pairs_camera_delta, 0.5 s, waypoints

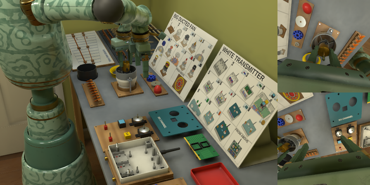R 12 -95 1509, 4 88 48, 25 46 -85, 108. L -59 -134 1716, 3 87 49, -87 26 -41, 35. Base. Camera 859, -3 -87 -49

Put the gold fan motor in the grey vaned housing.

R: position x=+0 y=+0 z=+0 | L: position x=+0 y=+4 z=+1 rotation rx=+0.0 ry=+0.3 rz=+0.1 grip=-6 | base forward=+0 left=+0 turn_left=+0.0
